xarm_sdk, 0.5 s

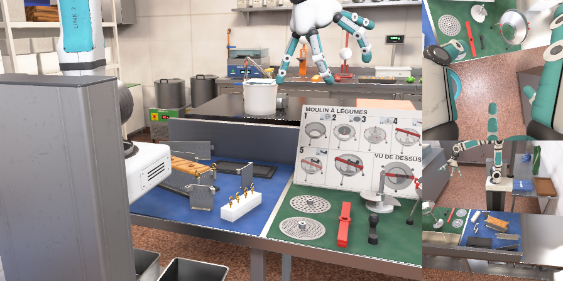R 260 -459 477, 33 -38 -86, -86 -51 -10, 125, tips 0 -73 147, 113 -37 129, 41 56 147, -41 56 147, -113 -37 129. Base. Camera -588 -529 552, 88 37 -29, 38 -92 -2
arm.set_servo_cartesian([259.7, -458.5, 476.8, -173.6, -29.6, -62.5])
arm.set_gripper_position(674)
arm.move_thumb(0.0, -72.7, 147.0)
arm.move_index(112.7, -36.6, 129.0)
arm.move_middle(40.9, 56.4, 147.0)
arm.move_ring(-40.9, 56.4, 147.0)
arm.move_little(-112.8, -36.7, 129.0)
base.move(0.0, 0.0, 0.0)

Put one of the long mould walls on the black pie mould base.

arm.set_servo_cartesian([386.3, -469.6, 470.5, -186.5, -34.7, -36.9])
arm.set_gripper_position(480)
arm.move_thumb(0.0, -58.2, 147.0)
arm.move_index(113.3, -36.9, 129.4)
arm.move_middle(28.3, 39.2, 147.0)
arm.move_ring(-28.3, 39.2, 147.0)
arm.move_little(-113.3, -36.9, 129.4)
